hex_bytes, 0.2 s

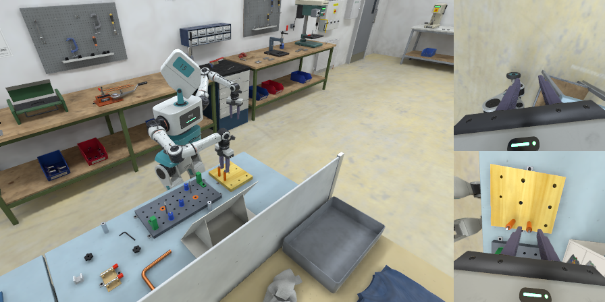R -30 1023 1315, 0 100 0, 65 0 -76, 42. L 50 964 1939, 0 100 0, 91 0 -41, 50. Base. Camera 1147, -1 56 83, 100 2 0

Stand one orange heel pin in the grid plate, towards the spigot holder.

8057FE8FF800800800AC48008008008008008009BF800800800
